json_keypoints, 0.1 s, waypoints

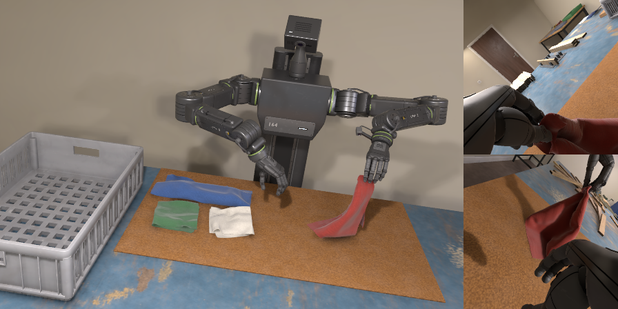R 532 -46 106, -2 1 -100, 9 100 1, 36, tips 12 15 105, 18 64 105, 4 64 105, -11 64 103, -23 66 92. L 541 237 192, 29 -8 -95, -92 24 -30, 0, tips 13 -40 105, 17 -54 105, 4 -51 105, -11 -46 102, -24 -48 92. Base. Camera 1856 -92 807, -91 -6 -41, -11 99 10
{"right": {"points": [534.4, -46.5, 226.1, 529.8, -73.7, 106.0, 534.9, -17.7, 106.3], "thumb": [12.3, 14.9, 104.6], "index": [17.8, 63.5, 104.9], "middle": [3.5, 63.9, 105.0], "ring": [-10.9, 63.8, 102.6], "little": [-22.8, 65.9, 92.0]}, "left": {"points": [506.8, 246.5, 306.7, 531.9, 239.2, 189.1, 550.6, 234.3, 195.2], "thumb": [12.9, -39.5, 104.7], "index": [17.3, -53.6, 105.4], "middle": [3.5, -51.2, 105.5], "ring": [-10.9, -46.0, 102.0], "little": [-23.6, -48.1, 91.9]}, "base": [0.0, 0.0, 0.000]}

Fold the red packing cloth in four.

{"right": {"points": [537.0, 3.6, 218.1, 535.2, -24.8, 98.2, 538.4, 31.1, 98.0], "thumb": [12.2, 14.8, 104.7], "index": [17.7, 63.5, 105.9], "middle": [3.5, 63.5, 105.9], "ring": [-11.0, 63.6, 102.6], "little": [-22.8, 65.7, 91.9]}, "left": {"points": [508.0, 283.2, 281.8, 529.6, 277.2, 163.5, 548.2, 272.3, 168.8], "thumb": [15.1, -60.3, 95.5], "index": [16.9, -41.3, 101.3], "middle": [3.3, -44.6, 103.2], "ring": [-10.9, -46.8, 101.9]}}
